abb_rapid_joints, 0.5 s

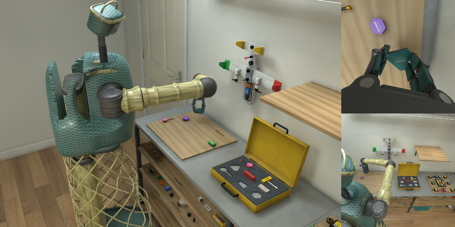R joints 91 -5 73 79 -86 -73 -1, 678 309 129, 1 0 -100, 100 -9 1, 52. Torso joints 797. Base. Camera 80 -1703 1188, 17 87 -46, 98 -20 -2
MoveAbsJ [91.5,-4.7,72.6,79.5,-85.7,-72.8,-1.5], vmax, fine, tool0;
g_MoveTo 51.8;
Set_torso [796.8];
Set_base [0.0,0.0,0.0];

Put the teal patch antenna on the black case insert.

MoveAbsJ [93.6,8.4,71.3,91.5,-86.7,-71.8,4.6], vmax, fine, tool0;
g_MoveTo 42.1;
Set_torso [791.8];
